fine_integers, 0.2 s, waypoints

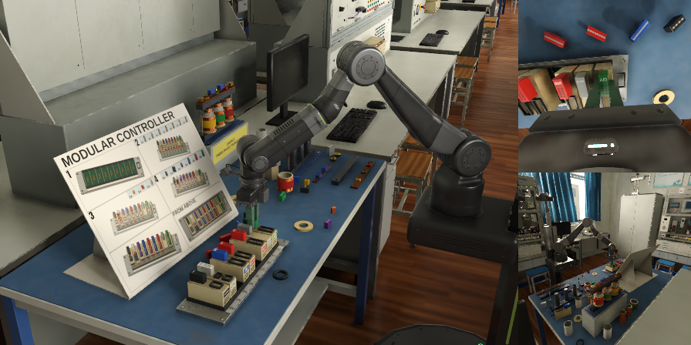R 568 341 82, 0 0 -100, 3 -100 0, 15. Base. Camera -96 1613 886, 41 -81 -41, -89 -45 -1
56789,34144,8208,-31373,-414,-40,1511,0,0,0

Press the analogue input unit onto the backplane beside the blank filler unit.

56797,34048,8091,-31387,-414,-27,3011,6,-1,1
